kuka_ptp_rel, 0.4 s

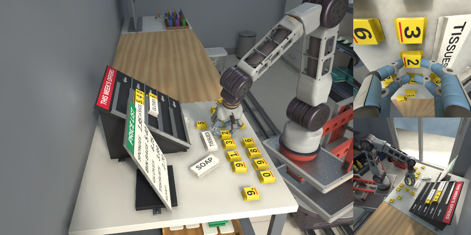R joints 0 4 120 -20 65 32, 688 -80 28, -12 -31 -94, 93 -37 0, 31, tips 18 -23 146, 18 24 146, -18 11 142, -18 -11 142. Torso joints 158. Base. Camera 1222 575 629, -38 -75 -55, -88 47 -4

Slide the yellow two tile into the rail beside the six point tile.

PTP_REL {A1 0.56, A2 -1.25, A3 -2.30, A4 -0.07, A5 2.64, A6 -1.38}
GRIP(16.3)
SET_thumb({thumb_x 0.0, thumb_y 1.9, thumb_z -1.1})
SET_index({index_x 0.0, index_y -1.4, index_z -0.3})
SET_ring({ring_x 0.0, ring_y 1.0, ring_z 0.5})
